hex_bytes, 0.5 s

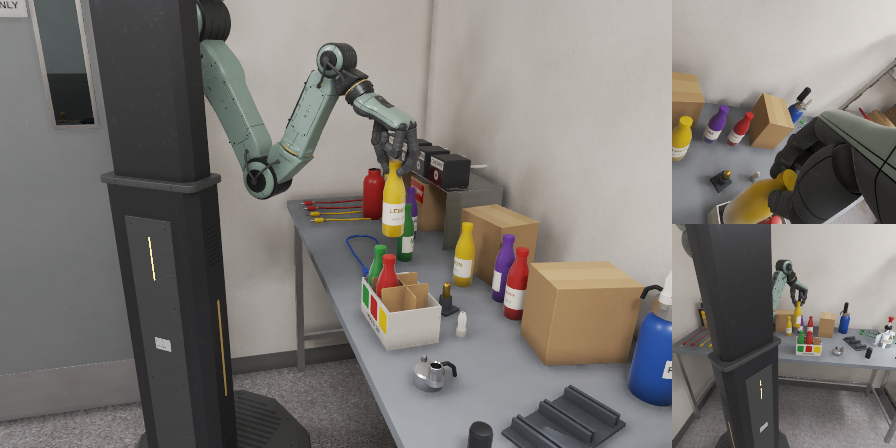R 130 244 1065, 5 100 -2, 86 -6 -51, 14, tips 20 39 148, 31 70 149, 8 75 149, -14 52 67. Base. Camera 590, 0 33 94, 100 0 0

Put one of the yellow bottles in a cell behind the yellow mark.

333AF37B18367E89B6FFF800800800800800800800800800800800800800800800
